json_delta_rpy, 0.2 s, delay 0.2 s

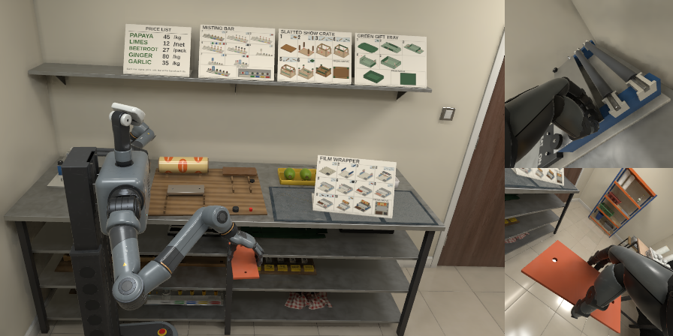R 486 -304 201, -1 0 -100, 100 -1 -1, 84, tips 17 -4 124, 28 97 125, 6 97 125, -17 97 122. L -75 854 97, 0 0 -100, 99 -12 0, 20, tips 18 -26 123, 25 -62 125, 6 -62 124, -13 -41 58. Base. Camera 287 -1459 1131, 16 89 -43, 99 -15 6

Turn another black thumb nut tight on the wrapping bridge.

{"right": {"grip": 0.72}, "left": {"position": {"x": 0.3, "y": -0.6, "z": 0.0}, "rotation": {"roll": -0.3, "pitch": -0.4, "yaw": -10.3}, "grip": 0.04}}
